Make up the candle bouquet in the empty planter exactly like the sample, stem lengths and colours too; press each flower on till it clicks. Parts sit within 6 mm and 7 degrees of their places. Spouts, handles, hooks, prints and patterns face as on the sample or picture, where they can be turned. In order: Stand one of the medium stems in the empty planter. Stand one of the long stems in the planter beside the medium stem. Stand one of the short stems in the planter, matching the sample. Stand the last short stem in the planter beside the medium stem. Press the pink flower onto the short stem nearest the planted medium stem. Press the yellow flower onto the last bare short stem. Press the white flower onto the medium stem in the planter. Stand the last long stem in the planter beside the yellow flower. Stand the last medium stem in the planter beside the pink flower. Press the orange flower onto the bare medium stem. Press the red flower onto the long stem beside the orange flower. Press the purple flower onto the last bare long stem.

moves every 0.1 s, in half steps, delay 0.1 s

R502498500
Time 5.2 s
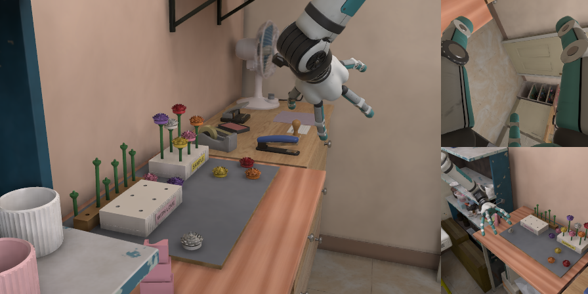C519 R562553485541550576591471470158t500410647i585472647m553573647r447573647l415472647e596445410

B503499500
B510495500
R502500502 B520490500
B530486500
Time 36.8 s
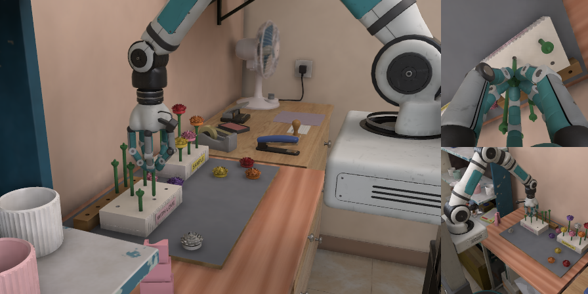C519 R461596488500600500405500531014t500484646i514496647m508512647r492512646l485496647e529463459

R504506499
R504510499
R502510498
R502514500
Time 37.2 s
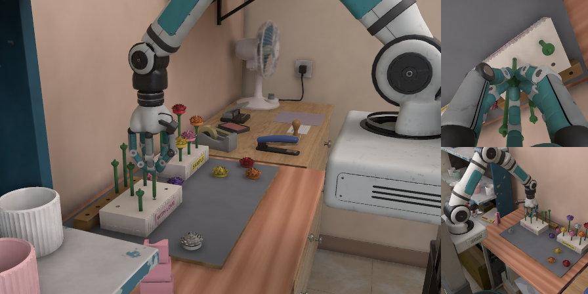C519 R461597488500600500405500531014t500484646i514496647m508512647r492512646l485496647e529464459

R500516502
R500522502r511484488
R500526502
R502524502
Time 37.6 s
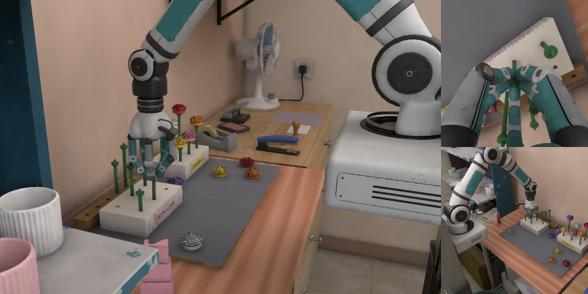C519 R461601488500600500405500531014t500484646i514496647m508512647r492512646l485496647e527466460

R502518502t500511494i484504490m491486490r508488491l517505489
R502510500t500504498i494501497m497495497r503496497l506502497
R502504500t500499500i501500500m500501500r500501500l500499500
hold
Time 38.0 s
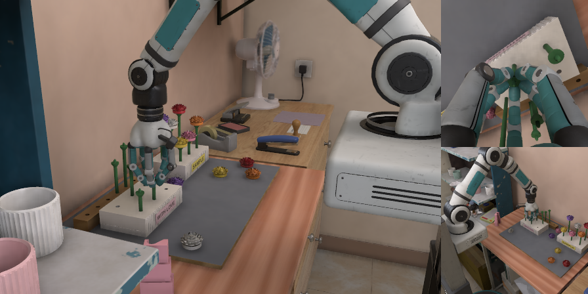C519 R461605488500600499405500531015t500484647i514495647m508512647r491512646l485495647e524468461

Rt500499500m500500499r500500499l500500499
Ri500500499m500500499r500500499l499500499
Rt500497499i502499499m502502499r498502499l497499499
Rt500494499i506498499m505506499r496505500l494498499
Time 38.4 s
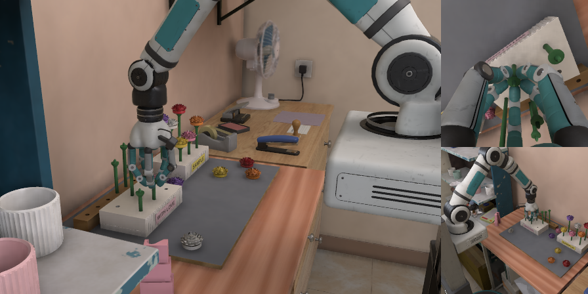C519 R461606488500600500405500531018t500482647i516495647m509513647r491514646l483495647e524468461

Rt500495500i506498500m504505500l495498500
Rt500498501i504499501l497499501
Rm501501501r499501501
Rt500501500
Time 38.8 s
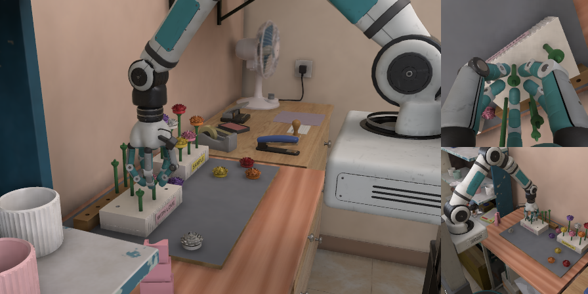C519 R461606488500600500405500531029t500477647i521493646m513518646r487518646l478493646e524468461

Rl501500500
R502494500
R502476498500498500500
R504456499500492500500
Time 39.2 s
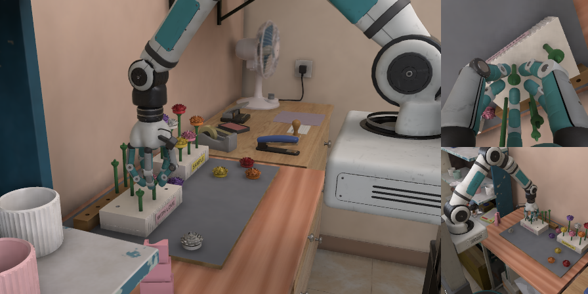C519 R461605488500600500405500531030t500478647i522493647m513519647r487518647l478493647e524468461

R504430501500484500500
R503414505500476500500t500502500i497501500m499498500r501498500l503501500
R499408514500470502500t500503500m498497500r502497500
R495418530500466500500t500504498i493502497m496494497r504494497l507502497
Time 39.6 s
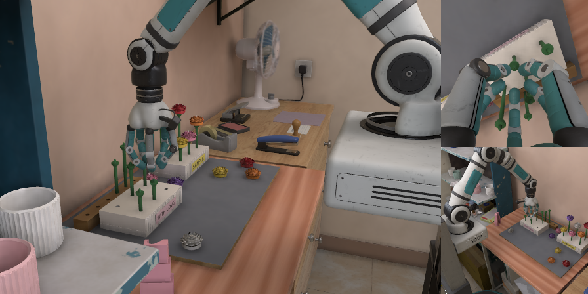C519 R461592488500600500402500520029t500478647i521493647m513518647r487518647l479493647e531462458

R490448559500466500500t500501500i498500500m499498500r501499500l502501500
R487478585500468500500t500501500i497501499m498498499r501498499l503501499
R483496599500468500500t500506498i491503496m495493496r505493496l509503496
R483502601500468500500t500501500i499500500m500500501r500500501l500500501
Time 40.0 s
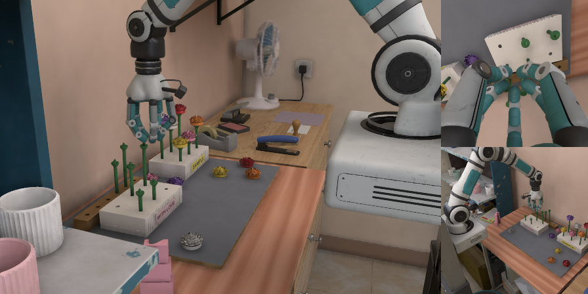C519 R458580500500600500400500496021t500481646i517494646m511515646r489515646l483495646e534461461

R483504601502470500500t500501499i498500499m499498499r501499499l502501499
R483506601502470500500t500505497i493502496m496494496r504494496l507502496
R483508599502470500500t500499501i503499501m501502501r499502501l497499501
R484514595500470500500i505499503r498503503
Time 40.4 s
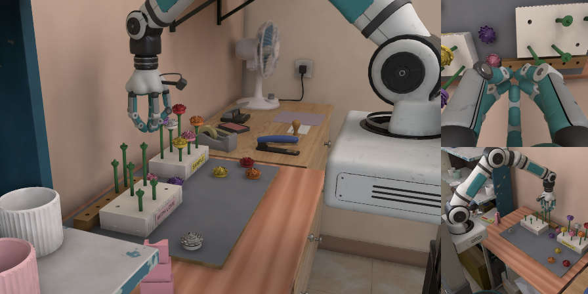C519 R454581521500600500404500473012t500485644i512496644m508510644r492511644l489496644e528470472

R486536577500468502500
R491562555502466502500
R496582528502466500500
R500592508502468500500
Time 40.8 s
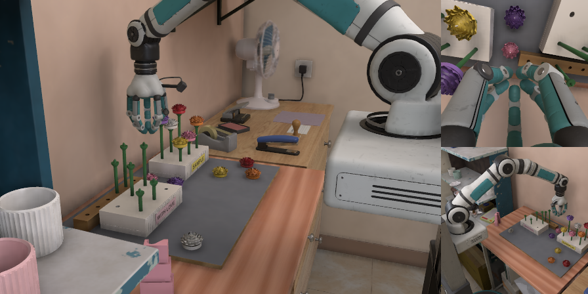C519 R450589538500600499413499451018t500483646i516495647m510514646r490514647l484495646e523483482

R500594498502472502500
R502586498502474502500
R502566498502480500500
R502544498502488500500
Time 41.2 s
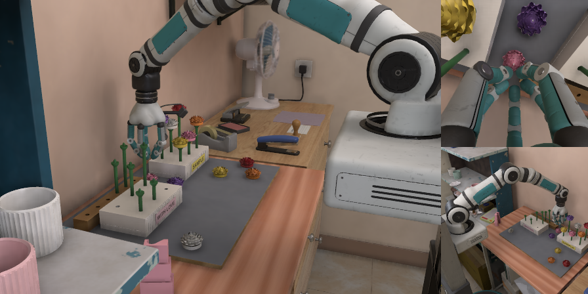C519 R450611540500600500427500431019t500483646i516495647m510514646r490514647l484495646e518496486

R500520498
R502504498500498500500
hold
hold
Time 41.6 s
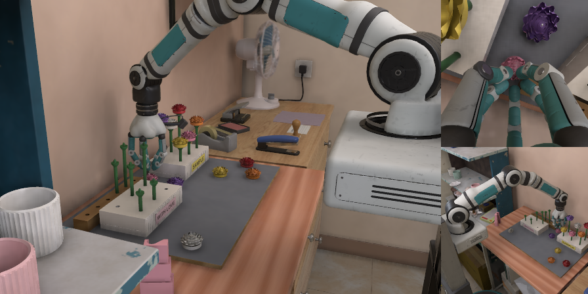C519 R450615540500600500430500429019t500483646i516495647m510514646r490514647l484495646e518497487

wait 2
R500496498
hold
R500498498
hold
R502498498
hold
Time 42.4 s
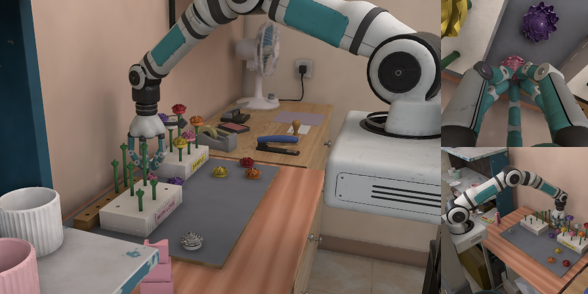C519 R449615539500600500430500429019t500483646i516495647m510514646r490514647l484495646e518498487

R502506498
R500522500
R500528500
R502524500
R510514494
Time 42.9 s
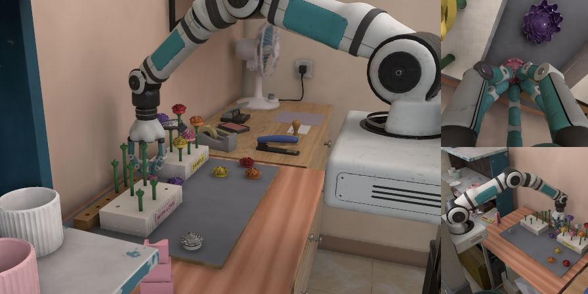C519 R449619539500600500430500429019t500483646i516495647m510514646r490514647l484495646e517500487

R518506486
R526506477
R526506475m501501501r500501500l499500501
R521504480498502500500t500496501i504498500m503504501r497504500l496498501
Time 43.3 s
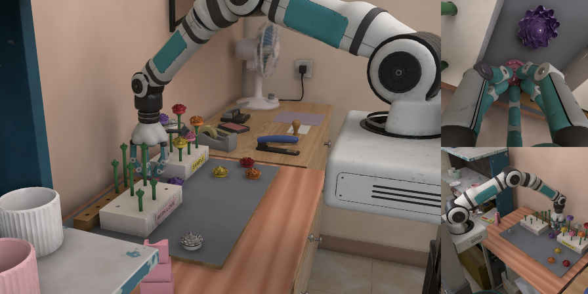C519 R451620537499600501430500429019t500483646i517495647m510514646r490514647l483495646e517498487

R513500489498508500500t500492500i507497500m505506500r495508500l492497501
R507496495498518500500t500490500i510497500m506508500r493509500l488495500
R502490498500524500500t500489500i511497500m507509500r493509500l485494499
R502484500500528500500t500489500i511496500m507510500r494509500
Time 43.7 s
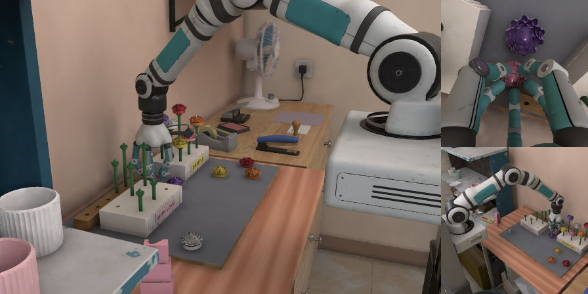C519 R454620535499600500426499433033t500475647i523493647m514519646r485520647l476492647e518495486

R502482500500528500500t500491500i509497500m506508500r495507500l493498500
R502484502500524500500
R500488502500518500500
R500494500500512500500
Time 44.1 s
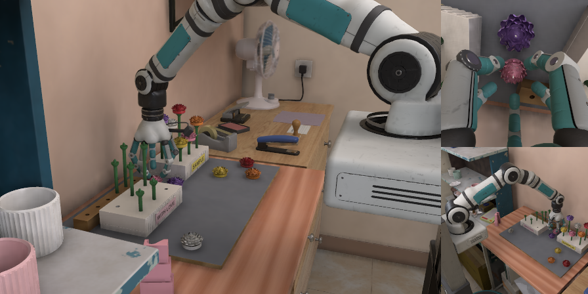C519 R454617535499600500414500449056t500464647i534489647m521529647r479529647l465489646e519493485

hold
hold
R502500500
R500514500498498500500
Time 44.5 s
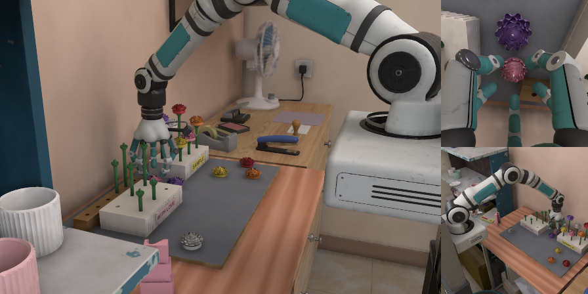C519 R454617535499600500411500454058t500463647i535489647m522530647r478530647l465489646e519493485

R500530502t500502500i498501500m499498500r501499500l501500500
R500538500t500505500i495502500m497496500r503496500l504501500
R502532500t500505500m497496500
R502518498t500505500i495501500m497496500r503496500l504501500
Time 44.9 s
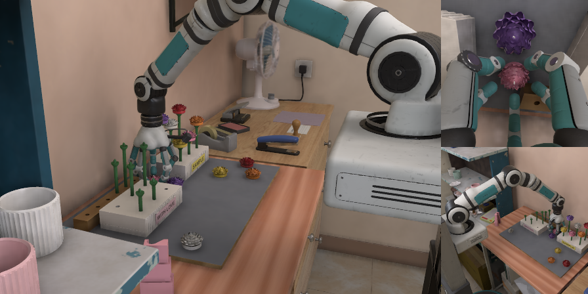C519 R453624536500600499412500453051t500467647i531490647m520527647r480527647l467489646e517499487

Rt500505500i495501500m497496500r503496500l504501500
Rt500505500i495501500m497496500r503496500l504501500
Rt500500499i500500499m499500500r500500499l504502501
Rt500503499i497501499m498497499r502497499l502501500
Rt500507497i491503496m495492496r506492496l506502497
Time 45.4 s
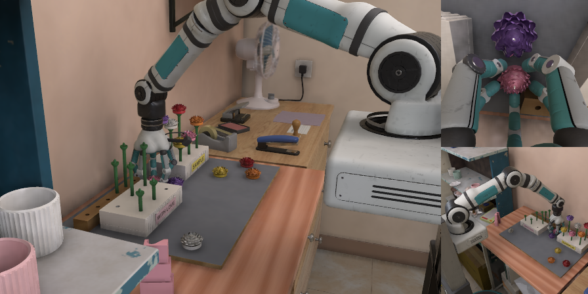C519 R453625536500600499412500453047t500469647i530490647m518525647r481526647l471490647e517499487

Rt500511496i486504494m492488494r509488494l511504494
R502496498t500511495i485505493m491487493r510487493l513504493
R502478498500502498500t500511496i485505494r509488494l512504495
R502456500500506498500m491488494
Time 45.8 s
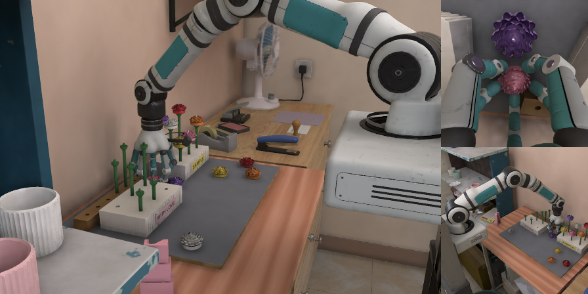C519 R453624536500600499412500453044t500471646i528491646m518524646r482525646l472491646e517499487

R502430500500510500500
R502414498500514500500
R501400496500518500500
R503398488500520500500
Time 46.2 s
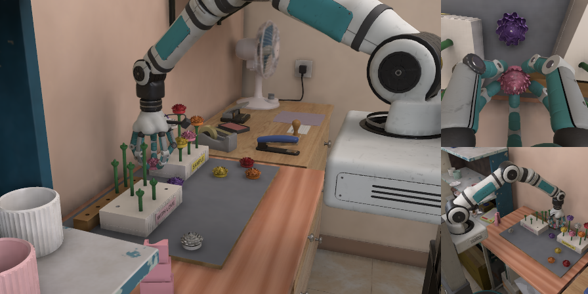C519 R453609536500600500408500461044t500471647i528491646m518524646r482525646l472491646e520491485

R505398479500520500500
R506404464500522500500
R508414446500524500500
R512426431500526500500
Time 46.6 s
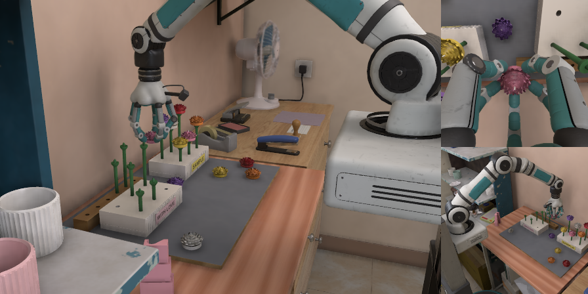C519 R454588530500600500403500476044t500471647i528491646m518524646r482524646l472491646e525477479

R515446415498524500500
R515466407498524500500
R517484401498522500500
R517500401500522500500i486503494r510489495l512503495
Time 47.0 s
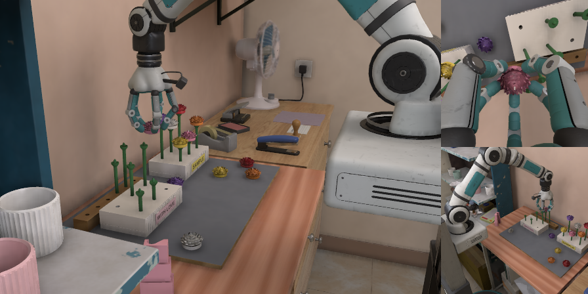C519 R457579512500600500400500494044t500471647i528491646m518524646r482524646l472491646e532465468

R516522405500522500500
R513542415498524500500
R510562437498524500500
R509572459498522500500
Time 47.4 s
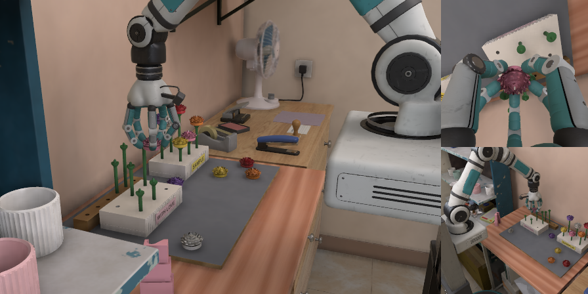C519 R460585492500600500401500511044t500471647i528491646m518524646r482525646l472491646e534460459

R507564479498516500500
R504544493500510500500
R504520501500506500500
R504506501
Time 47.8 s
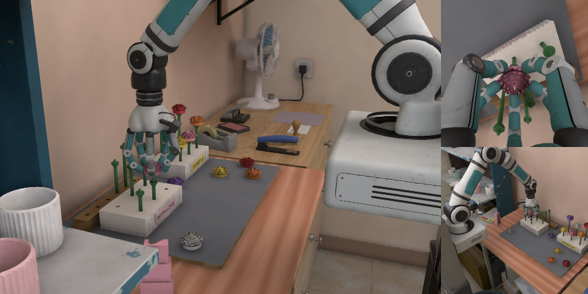C519 R461597488501600500402501522044t500471647i528491646m518524646r482525647l472491646e529464459

hold
hold
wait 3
R503498503
hold
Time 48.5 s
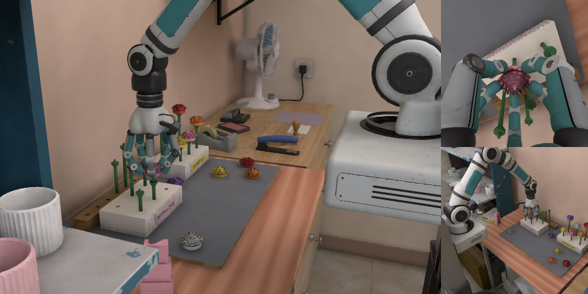C519 R461597488501600500403501523044t500471647i528491646m518524646r482525647l472491646e528464460

hold
hold
R502508500
R502516498
R502518498
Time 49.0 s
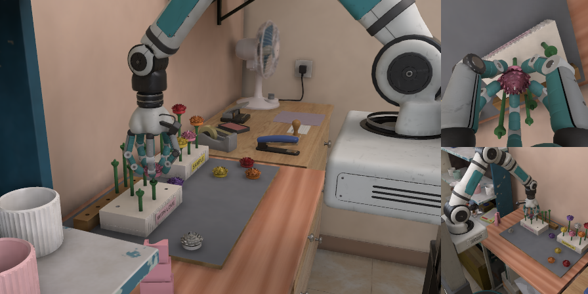C519 R461598489501600500403501523044t500471647i528491646m518524646r482525647l472491646e528465460

R502516500
R502514500
R502510500
R504510499
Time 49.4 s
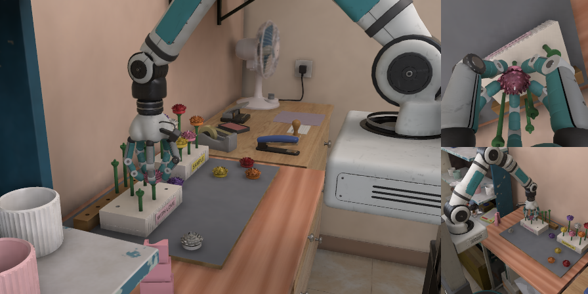C519 R461602488501600500403501523044t500471647i528491646m518524646r482525646l472491646e526466461

R504512501
hold
Rr510490494
hold
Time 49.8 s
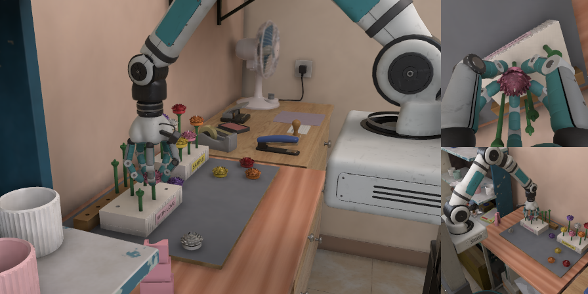C519 R461603489500600500403500523042t500471646i527491646m518523646r483524646l473491645e525467461

hold
R504500499t500505498i493502498m495495498r505495498l506502498
R504494499t500501500i499500500m499500500r500500501l500500501
Rt500499500i501500500m500501500l499500500
Rr500500499
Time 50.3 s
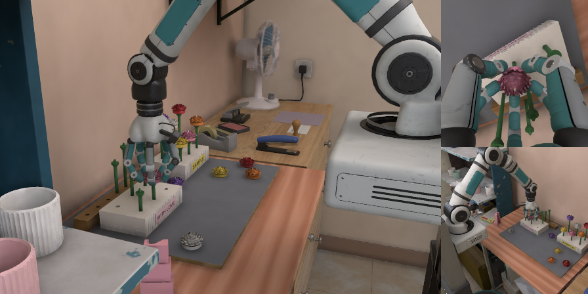C519 R461602488501600500403501523045t500470647i529491647m519525647r482525647l472490646e526467461

Rt500499499i500500499m500500499r500500499l499500499
Ri501499499m501501499r499501499
Rt500495500i504498500m503504500r497504500l495498500
R504494501t500493500i506498500m504506500r496506500l493498501
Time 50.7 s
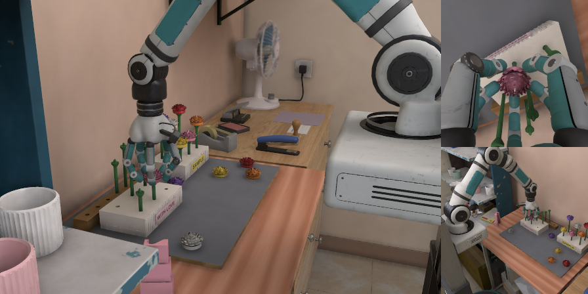C519 R461602488501600500403501523048t500469646i530490646m519525646r481526646l471490645e526467461

R504476501t500495500m502504500r497504500
R504452501m501502500r499502500l497499501
R503422503500504500500
R508410510500506500500t500499500i501499500m501501500r500501500l499500500
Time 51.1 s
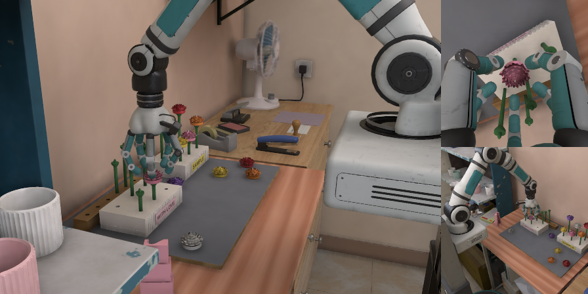C519 R461596488500600500403501523059t500463646i535489646m522530646r478530646l465488647e528464460

R524434538500506500500
R544472570500506500500
R554510588500506500500
R557532593500506500500
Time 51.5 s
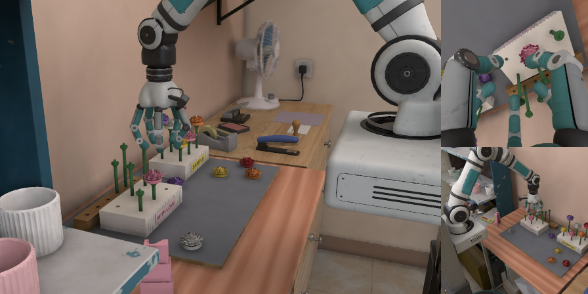C519 R467584498500600500404500527060t500462646i536488646m523531646r478531647l464488646e536458460

R557540591500506500500
R556538589502506500500
R556540589502504500500
R556540589502504500500
